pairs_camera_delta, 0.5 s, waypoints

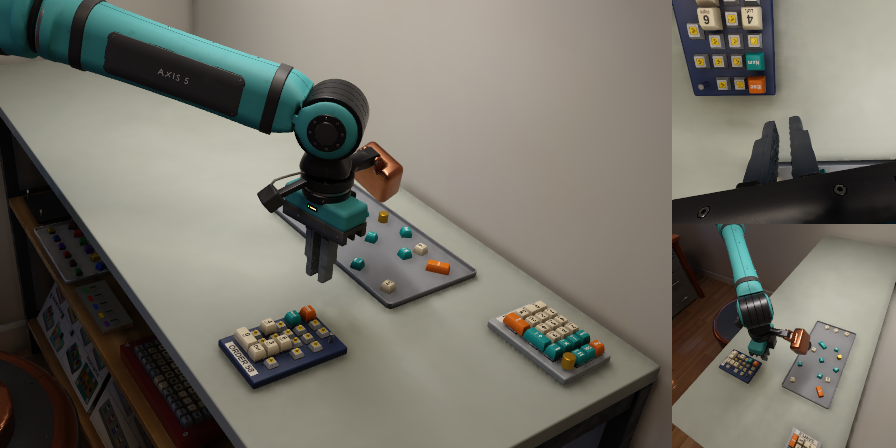R -23 63 1054, -8 86 51, -73 -40 56, 12. Camera 658, 8 -86 -51

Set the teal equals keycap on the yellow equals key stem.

position x=+40 y=-75 z=+124 rotation rx=+3.4 ry=-36.2 rz=-21.2 grip=+14
